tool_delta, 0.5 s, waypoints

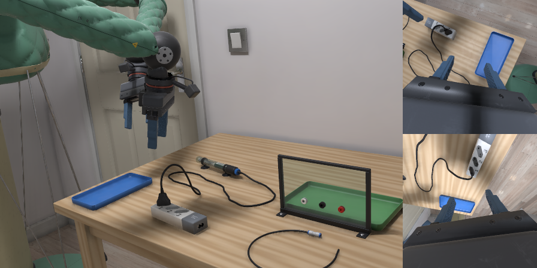R -135 289 1038, -18 98 10, -21 6 -98, 70. L -206 290 1222, -7 85 -52, -84 23 49, 70. Camera 494, -3 27 96, 99 10 0

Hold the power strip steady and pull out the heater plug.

R591569535514472556500 L458481578530524448500
